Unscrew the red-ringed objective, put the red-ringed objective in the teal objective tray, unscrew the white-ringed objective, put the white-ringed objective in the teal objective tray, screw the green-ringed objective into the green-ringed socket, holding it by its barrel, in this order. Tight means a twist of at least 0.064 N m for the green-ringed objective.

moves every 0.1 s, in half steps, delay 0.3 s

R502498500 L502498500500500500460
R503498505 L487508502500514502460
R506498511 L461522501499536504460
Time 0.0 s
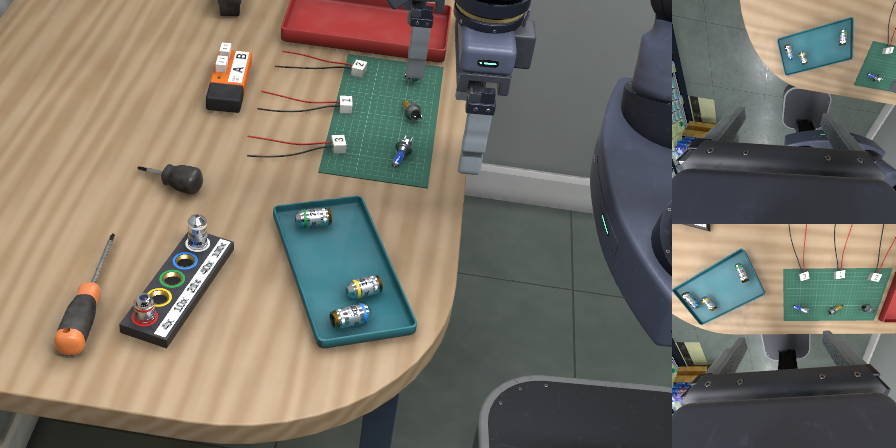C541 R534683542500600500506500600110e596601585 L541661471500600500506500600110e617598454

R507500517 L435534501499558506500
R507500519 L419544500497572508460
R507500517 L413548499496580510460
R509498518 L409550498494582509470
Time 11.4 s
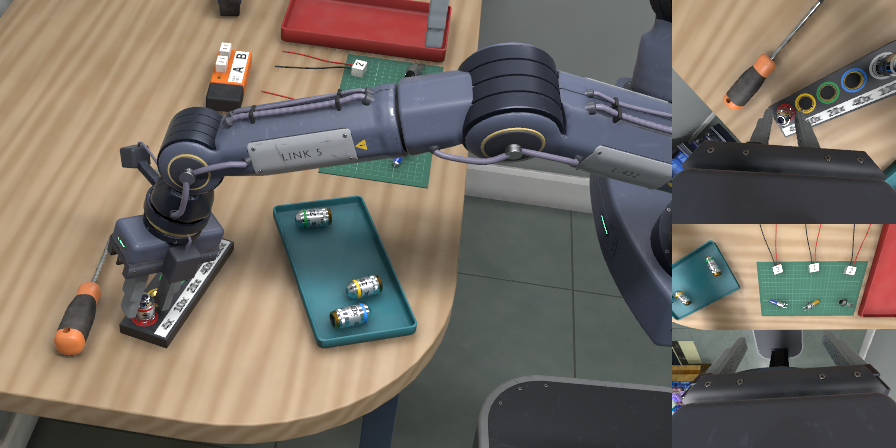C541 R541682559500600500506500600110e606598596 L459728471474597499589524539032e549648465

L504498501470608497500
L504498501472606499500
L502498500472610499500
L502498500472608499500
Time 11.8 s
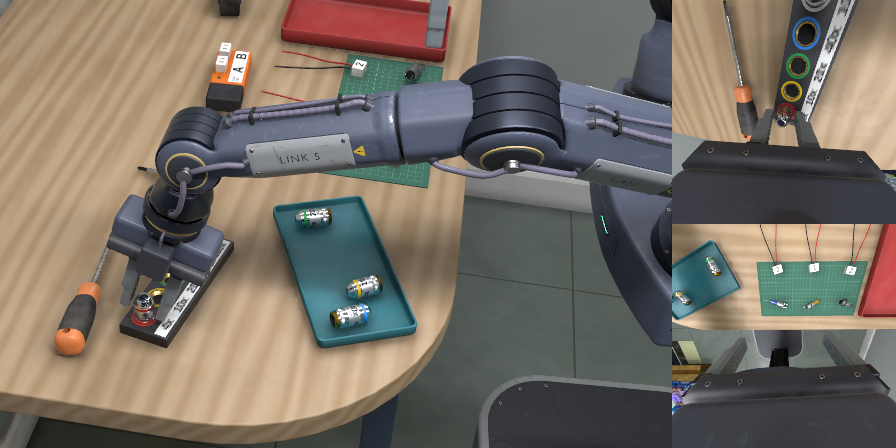C541 R541682559500600500506500600110e606598596 L459729471475597498588522458032e549650463

L502498500474598497494
L502498500482564499500
L502498500492528501500
hold
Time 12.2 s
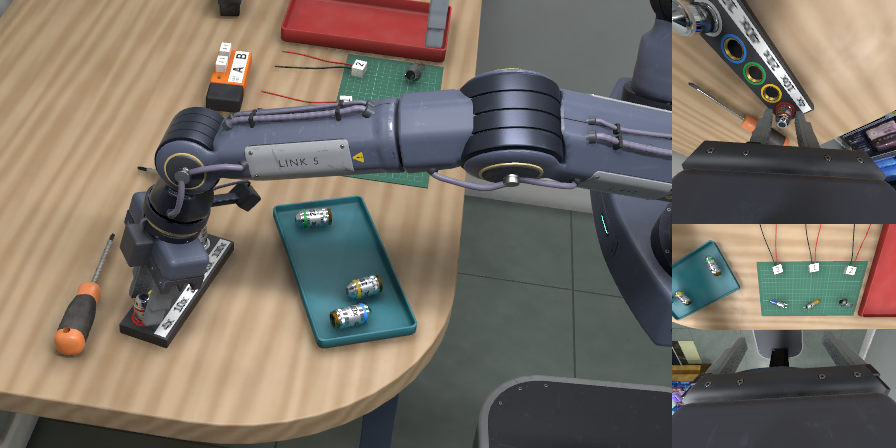C541 R541682559500600500506500600110e606598596 L459729471474597498530506405032e549651461

L502498500500502500494
hold
L502498500500500500494
hold
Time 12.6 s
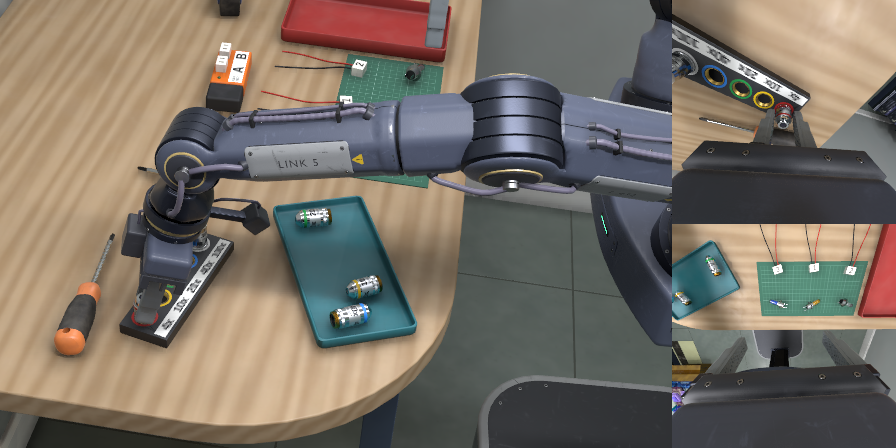C541 R541682559500600500506500600110e606598596 L459729471474597498509501400026e549651460

hold
L502498500512454500500
L502498500524410502500
L502498500530392503500
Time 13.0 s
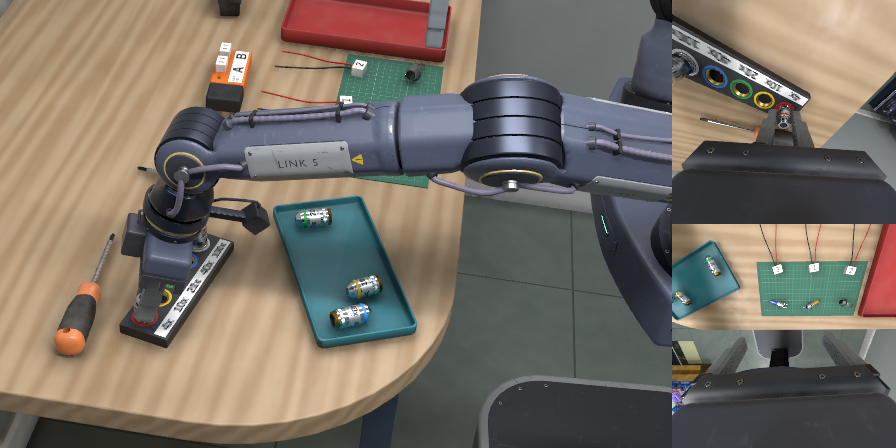C541 R541682559500600500506500600110e606598596 L459729471474597498509501400022e549652460

L502498500532392504500
L502498498530392503500
L502500498530392503504
L502500498530390503500
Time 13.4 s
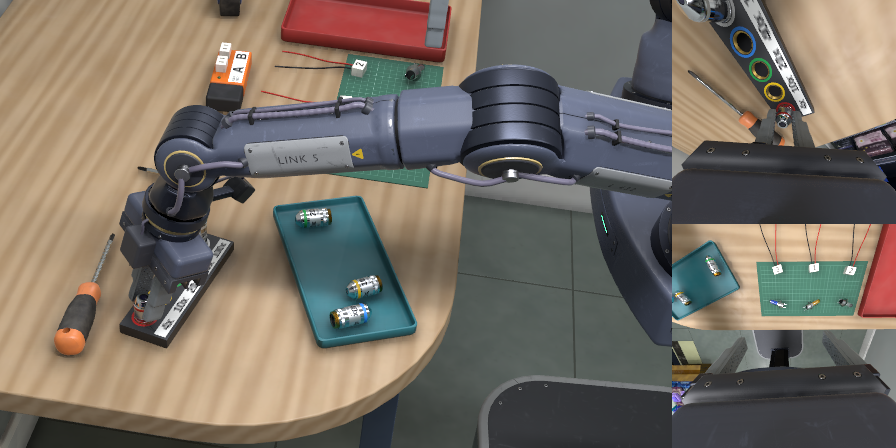C541 R541682559500600500506500600110e606598596 L459728471475597498565516426023e549651462

L502502498530392503500
L502502498528392503500
L504502499528394503500
L504502499528392503500
